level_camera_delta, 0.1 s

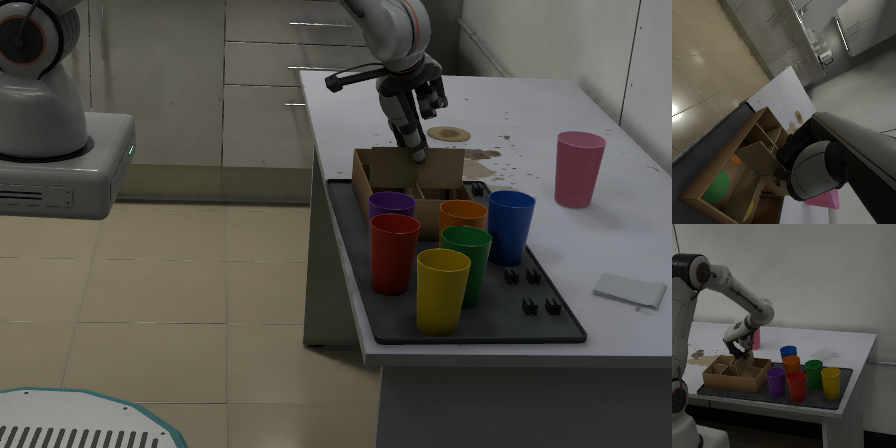R 171 606 1758, 37 92 9, -11 -5 99, 0, tips 21 56 176, 34 74 178, 9 76 178, -15 61 80, -31 60 73. Camera 739, 2 39 92, 100 -6 0

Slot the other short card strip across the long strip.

R500509499500500500500t502514495i498493497m500494497r500501500l501500500
